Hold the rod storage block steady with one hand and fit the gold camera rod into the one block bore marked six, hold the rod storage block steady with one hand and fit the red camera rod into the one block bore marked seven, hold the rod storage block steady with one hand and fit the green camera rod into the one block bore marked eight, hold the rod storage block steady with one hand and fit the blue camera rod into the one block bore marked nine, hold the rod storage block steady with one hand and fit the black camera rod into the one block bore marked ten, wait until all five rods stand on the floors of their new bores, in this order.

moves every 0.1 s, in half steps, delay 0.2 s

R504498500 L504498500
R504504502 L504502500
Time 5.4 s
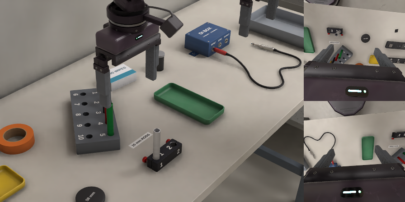C535 R560621504500600500436500424110e617504532 L490620433500600500435500424110e538530380

R502516501e496520498 L503514499e498516506
R503530499e498536499 L503530499e498532504
R503542499e496546498 L503542499e497542503
R502550501e492548499 L503550499e496544505
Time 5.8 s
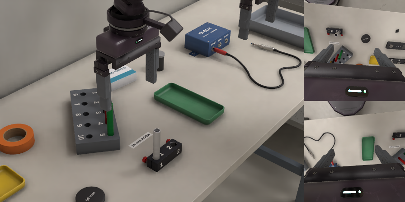C535 R560625504500600500435500424110e616508532 L490624433500600500435500424110e538534380

R504550502e492548499 L504550500e496544505
R504540500e496544498 L504540502e497540503
R504538500e498542499 L504534502e498538504
R504538502e496544498 L504536500e498538504
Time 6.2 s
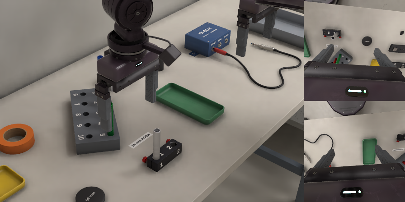C535 R560636504501600500436500424110e616518532 L490635433500600500435500424110e537544380

R502540501e496544498 L504538500e498540504
R503536499e499542497 L503536499e498540504
R503526499e503536497 L503524499e501534503
L503508499
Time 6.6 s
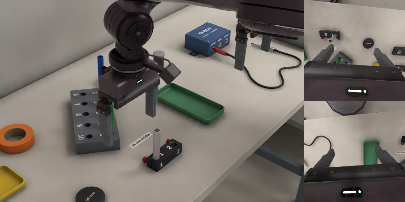C535 R560645504500600500435500424110e616527532 L490643433500600500435500424110e537553380

hold
hold
L504500500
hold
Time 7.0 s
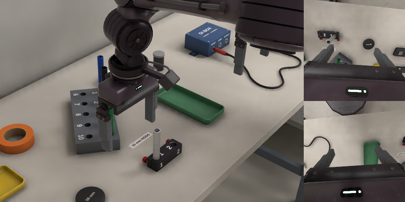C535 R560646504500600500435500424110e617529532 L490644433500600500435500424110e538555380

R499502502498502499500 L503500499502502501500
R488508504493514495500 L502504501507512505500e507504488
R473514502489526489500 L500510504513522510500e518504477
R464518503486530486500 L499512508517528511500e521516470
R464518503484532487500 L499512508520528510500e520526467
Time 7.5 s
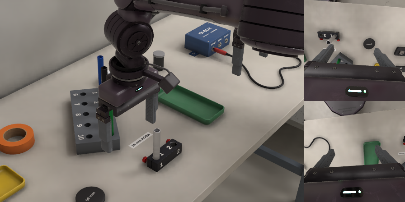C535 R558647504503600497430500429110e613532534 L489645433498600504431501428110e540556377

R464518503483532489500 L498512510520528510500e519524471
R464518503482532490500 L497510512517528511500e514524478
R462518502482532490500 L496510516517528511500
R462516504482530492500 L493510517517526511500
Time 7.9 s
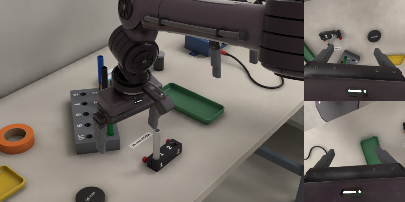C535 R549651505511598483415500448110e607543539 L488649435492598519416504445110e545560370

R460516503481530494500 L490512520517526511500
R461516501481532494500 L486512524519528512500
R461516501482532497500 L478514532520528510500
R462514502482530497500 L471514540518526510500
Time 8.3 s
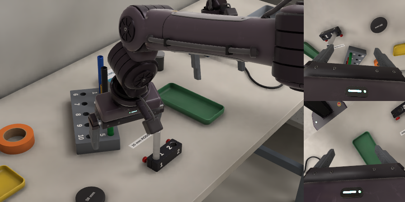C535 R540655505511593466405500470110e603555545 L485651440490594534407502465110e546562369

R469512502486524498500 L471512540510516506500
R478508502489518500500 L473508534
R482506501491516501500 L475506529
R482506501491514501500 L479506526
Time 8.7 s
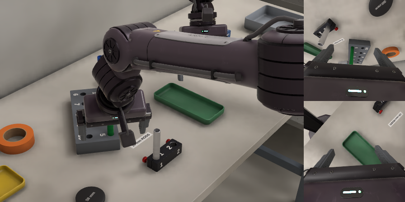C535 R531659506505588453401501490110e602563549 L478655448491589545402500480110e540576370

R474508500487518501500 L482508527
R464512503482526501500 L479504535e471558549
R474510505487522501500 L485500526
R492502503493510501500 L495498511
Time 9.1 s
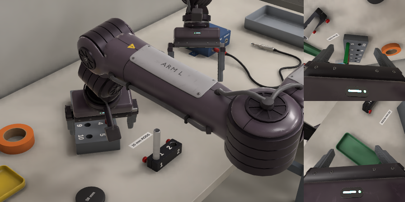C535 R525661506498584445400500504110e602571552 L472657455491589545402500480110e535599378

R503498499
hold
hold
R502498501 L502498501
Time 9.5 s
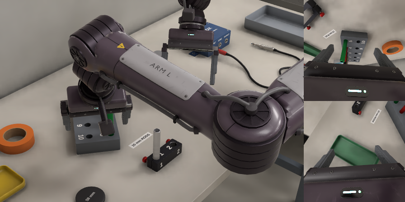C535 R523662506494581441401500511110e603573553 L471657457491589544402500480110e534600379

L502506505
L501532518e491512516
L499560528e490524524
L496572535
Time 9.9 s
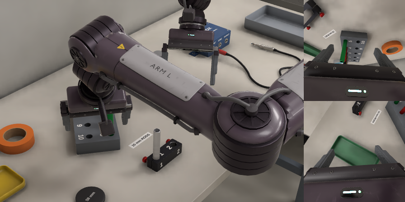C535 R523662506494581441401500511110e603573553 L470658458491589544402500479110e533601381

L497574538500502500500
L499560534
L498540525
R504498500 L502518512
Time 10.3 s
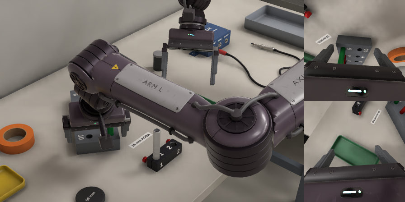C535 R523662506494581441401500511110e603573553 L469675466492589544402501481110e531609388

hold
hold
L503496499499500502460
L502498501500500500460
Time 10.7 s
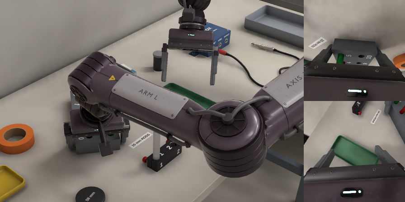C535 R523662506494581441401500511110e603573553 L469679468491589544402500481110e531611389

L502498501500500500460
hold
hold
L503498499502498501490
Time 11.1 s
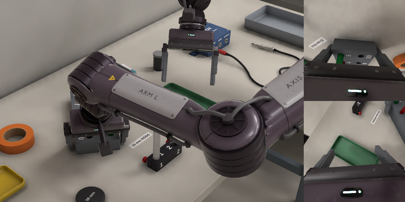C535 R523662506494581441401500511110e603573553 L469679468491589544402500481102e531611389

L504498500502498501490
L504498500500500500490
hold
hold
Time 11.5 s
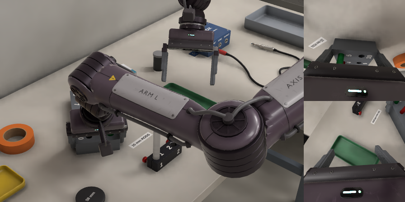C535 R523662506494581441401500511110e603573553 L469679468491589545402500480100e531611389

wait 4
L504496500
L507496499
hold
hold
R500498500499502502500 L504494500500502500500
R482504501492514503500 L503492499498512499500
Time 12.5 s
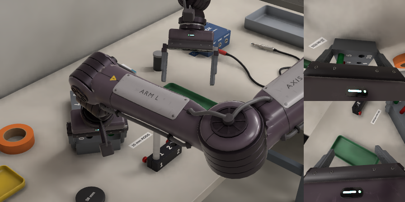C535 R523662506494581441401500511110e603573553 L469679468491589545402500480100e531610389

R466512503484526506500 L499490497497524501500
R458516507482530508500 L496490498496530500500
R456512508481532509500 L494488500496530500500
R455512505481532509500 L496490498497528501500e477488540
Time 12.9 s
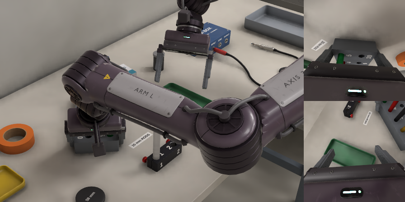C535 R515664507481575436404499527110e604581556 L468678468498590544400500495100e529610393

R456512506481532509500 L498492499497526501500e476480538
R457510504481532509500 L498490499497526501500e477478540
R456510506483530510500 L498490499497524501500e479480541
R458510507483530510500 L498492499500522500500e481480540
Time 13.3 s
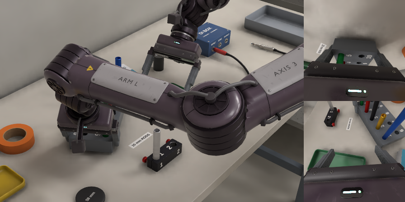C535 R505667508461563433413498550110e606592558 L466677468507590542401500516100e524607400

R465510507484526508500 L498494499500522500500e482480542
R481504505491516505500 L500496500500522500500
L500494500500524500500e483476558
L501494503500526500500
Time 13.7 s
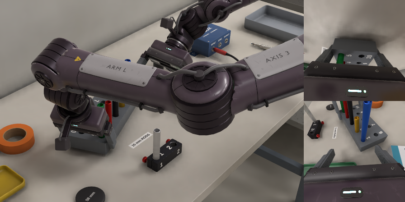C535 R496670510446554435424500564110e608601558 L465677468514590540406500533100e521603408

L501496503500526500500
L505500504503522499500
L504496502500516500500e493476584
L506496502500512500500e499482575
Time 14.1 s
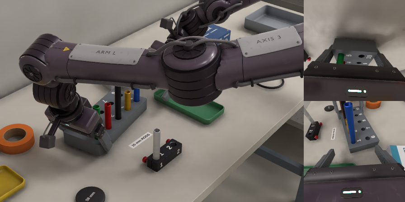C535 R496670510445554436424500565110e608601558 L464678469523589539414500550100e518597422

L504494500499514502500
L503494499499518502500
L504498502499520502514
L508500501499514502500
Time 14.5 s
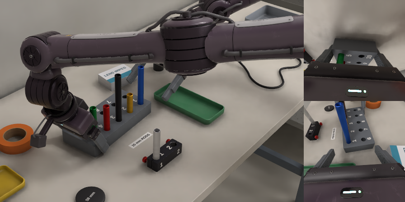C535 R496669509445554436424500565110e608601558 L462678469527589537420500560100e517594435

L510500498499506502500
L508500497
hold
hold
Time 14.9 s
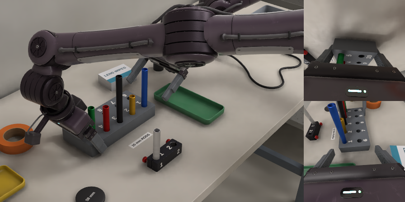C535 R496669509445554436424500565110e608601558 L463678470530589536424500564108e518593436

L507498499
L504474495496506505500e497478492
L500444494494512510500e491444470
L510422498490518513500e492422458
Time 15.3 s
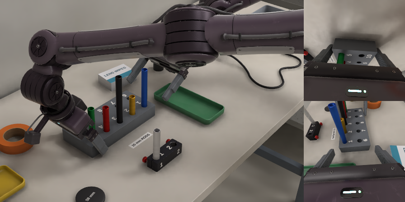C535 R496670509445554436424500565110e608601557 L462676469529590533425500566110e517591435

L526416506489524517500e498424454
L543428527485526520500
L559448546485526520500
L567470552485526520500
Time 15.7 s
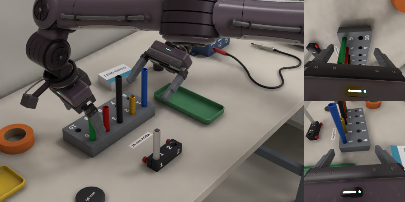C535 R496669509445554436424500565110e608601558 L466660471521595521437497578110e517574422

L566486549485526520500
L569492544486526518500
L568492539488526519500
L560492533489522517500
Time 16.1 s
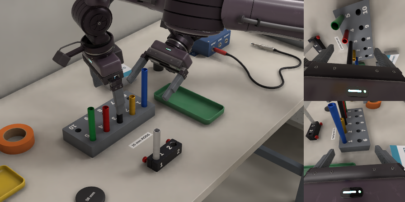C535 R496669509445553436424500565110e608601557 L480655482509599507454498589110e518569419

L547492528491516511500
L528496516496510505500
L513498505499504502500
hold
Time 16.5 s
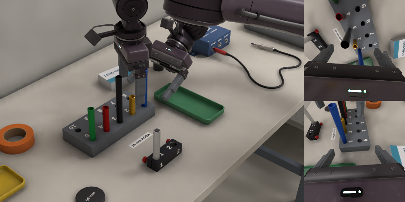C535 R497669509445553436424500565110e608601557 L489654488500600500466500594110e518567422

L503498499500500500460
L502498501500500500460
L504498502500500500460
hold
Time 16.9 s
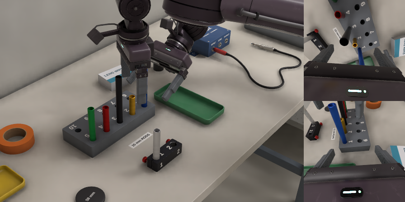C535 R496669509445554436424500565110e608601557 L489654488500600500467500594110e518567422

L503498499500500500460
L503498499500500500460
L503498499500500500461
hold
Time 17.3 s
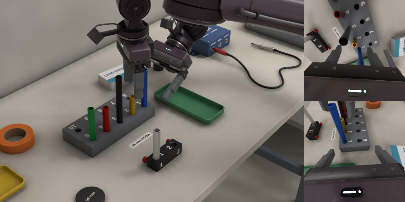C535 R496669509445554436424500565110e608601557 L489654488500600500467500594054e518567422

hold
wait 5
R506496500
hold
hold
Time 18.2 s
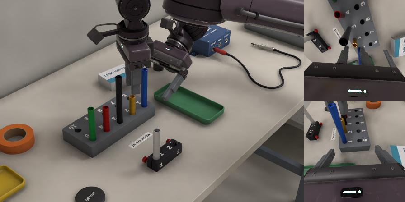C535 R496669509445554436424500565110e608601558 L489654488500600500467500594030e518567422

hold
R486508481 L504514500
R471520464 L502530501500498500500
R470528462 L500540500
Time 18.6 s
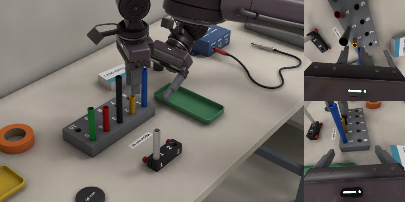C535 R496669509445554436424500565110e606601556 L489655488500600500467500594030e518567422

R478530474499500502460 L500540500e498512516
R493518486499500502460 L503532499
R502504496500500500460 L504518502
R504496500500500500460 L506508502
